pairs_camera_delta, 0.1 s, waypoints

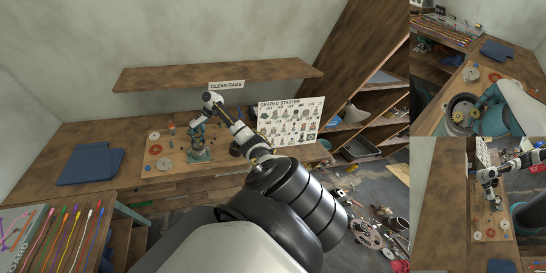R -39 11 754, 5 87 48, -99 11 -10, 8, tips 16 31 124, 15 64 125, 7 45 65, -10 42 58, -21 41 52. Base. Head -44 49. Camera 724, 0 -66 -75

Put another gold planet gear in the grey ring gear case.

position x=+0 y=+0 z=-1 rotation rx=-0.2 ry=+0.3 rz=+0.4 grip=-2 thumb thumb_x=-1 thumb_y=+0 thumb_z=+0 index index_x=+0 index_y=-1 index_z=+0 middle middle_x=+0 middle_y=+0 middle_z=+0 ring ring_x=+0 ring_y=+0 ring_z=+0 little little_x=+0 little_y=+0 little_z=+1 | base forward=+0 left=+0 turn_left=+0.0 | head pan=+0.1 tilt=+0.0
